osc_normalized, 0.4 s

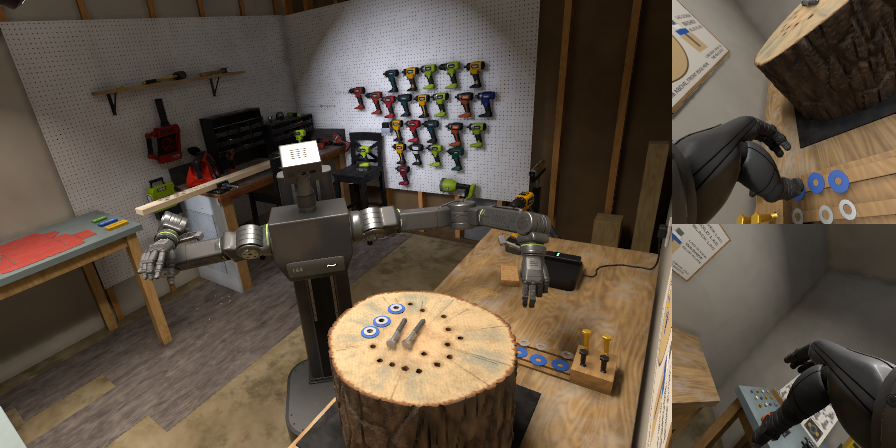R 420 -369 1100, 64 0 -77, 77 0 64, 81, tips 13 -10 103, 18 89 104, 3 90 105, -11 90 102, -24 88 86. L 445 566 897, 0 -1 -100, -93 37 -1, 37, tips 13 -14 104, 20 -64 105, 5 -64 105, -8 -34 55, -18 -33 50. Base. Camera 1349 65 1566, -92 2 -38, 7 99 -12

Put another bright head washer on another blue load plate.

[0.000, 0.000, 0.000, 0.000, 0.000, 0.000, -1.00, 0.000, 0.000, 0.000, 0.000, 0.000, 0.000, 0.000, 0.000, 0.000, 0.000, 0.000, 0.000, 0.000, 0.000, 0.000, -0.027, 0.198, -0.535, 0.000, 0.003, -0.017, 0.08, 0.000, 0.000, 0.000, 0.000, 0.000, 0.000, 0.000, 0.000, 0.000, 0.000, 0.000, 0.000, 0.000, 0.000, 0.000, 0.000, 0.000, 0.000]
